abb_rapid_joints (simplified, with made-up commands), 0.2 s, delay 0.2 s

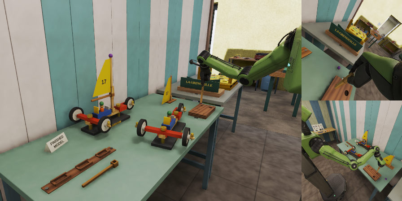R joints 33 44 74 -105 74, 492 -582 186, 0 0 -100, -14 -99 0, 0, tips 15 37 123, 18 58 125, 6 45 63, -10 42 56. Torso joints 690. Base. Camera 311 822 493, 36 -88 -31, -92 -39 3
MoveAbsJ [33.0,43.6,74.1,-104.8,74.3], v10, fine, tool0;
g_MoveTo 0.0;
Set_thumb [15.0,36.7,123.4];
Set_index [17.8,57.8,125.1];
Set_middle [6.1,44.6,62.9];
Set_ring [-10.2,42.3,55.9];
Set_torso [689.7];
Set_base [0.0,0.0,0.0];

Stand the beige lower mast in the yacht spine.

MoveAbsJ [35.9,39.7,83.2,-108.6,62.5], v300, fine, tool0;
g_MoveTo 0.1;
Set_thumb [17.4,54.0,116.7];
Set_index [19.4,40.0,117.8];
Set_middle [6.1,44.6,62.8];
Set_ring [-10.2,43.3,55.9];
